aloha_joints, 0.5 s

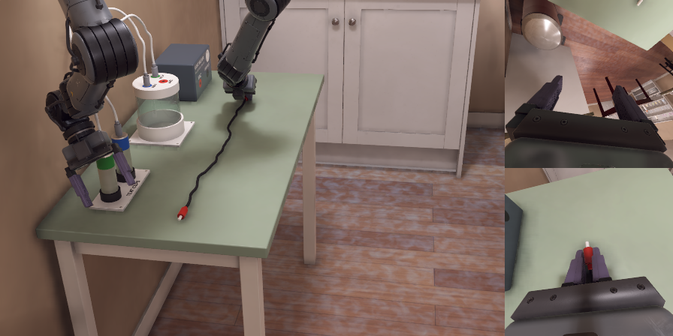R joints -12 18 -7 55 31 -22 -122, 297 -555 798, 36 -63 -69, -87 -50 0, 17. L joints -50 10 -14 112 15 -100 136, -38 233 929, -62 7 -78, -58 -72 39, 94. Torso joints 688. Base. Camera -1162 962 1678, 61 -63 -48, -74 -67 -5
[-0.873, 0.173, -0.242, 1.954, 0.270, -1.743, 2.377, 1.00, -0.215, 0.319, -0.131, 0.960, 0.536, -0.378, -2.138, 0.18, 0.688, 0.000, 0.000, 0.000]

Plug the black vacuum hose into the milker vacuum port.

[-0.872, 0.173, -0.243, 1.954, 0.270, -1.743, 2.377, 1.00, -0.324, 0.417, -0.163, 1.141, 0.475, -0.387, -2.188, 0.00, 0.688, 0.000, 0.000, 0.000]
